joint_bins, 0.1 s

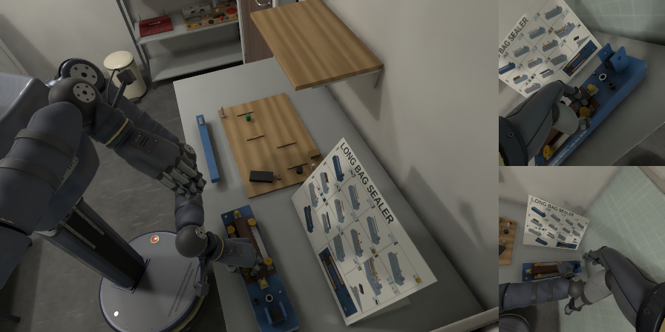R joints 116 15 -82 111 81 -98 94, 440 29 439, 0 0 -100, 100 0 0, 96, tips 15 -12 123, 21 106 124, 4 106 125, -13 107 122, -28 104 102. L joints 43 1 -58 82 0 -96 75, 572 -14 91, 0 0 -100, -93 -38 0, 26, tips 15 -26 124, 24 -67 125, 6 -67 125, -10 -40 66, -21 -39 60. Torso joints 808. Camera 728 -245 931, -24 55 -80, 95 30 -8

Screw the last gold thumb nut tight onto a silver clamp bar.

128 128 128 128 128 128 128 255 128 128 128 128 128 128 128 128 128 128 128 128 128 128 128 128 128 128 128 128 128 128 49 128 127 128 128 130 128 128 130 128 128 128 128 128 128 128 128
